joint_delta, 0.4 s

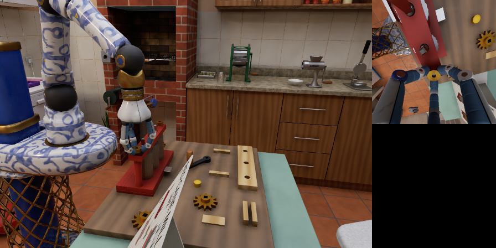R joints 44 14 22 113 -6 54 28, 419 -166 174, 1 0 -100, 67 -74 1, 21, tips 0 -19 146, 16 7 146, -16 10 146. Torso joints 525. Base. Camera 688 -783 496, -18 92 -35, 98 20 1

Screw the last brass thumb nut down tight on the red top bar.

R457497450496515505976485t500514494i480495489m516487490 T499 B500500500
